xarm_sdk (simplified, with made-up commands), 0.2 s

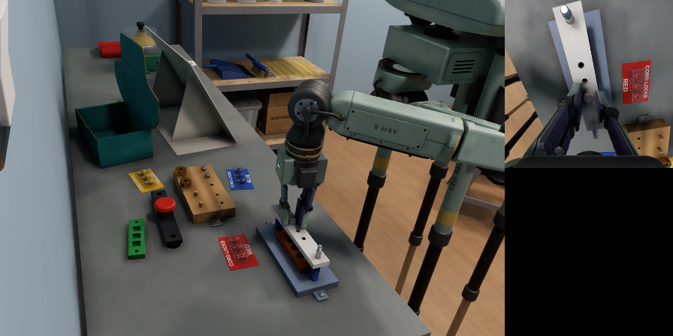R 563 161 90, 0 0 -100, 98 -19 0, 20. Base. Camera 920 764 611, -34 -79 -51, -93 35 7
arm.set_servo_cartesian([563.1, 161.4, 89.9, 180.0, 0.2, 79.2])
arm.set_gripper_position(143)
base.move(0.0, 0.0, 0.0)

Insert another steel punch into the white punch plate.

arm.set_servo_cartesian([563.2, 160.4, 107.9, 179.9, 0.1, 79.2])
base.move(-0.1, 0.0, 0.0)
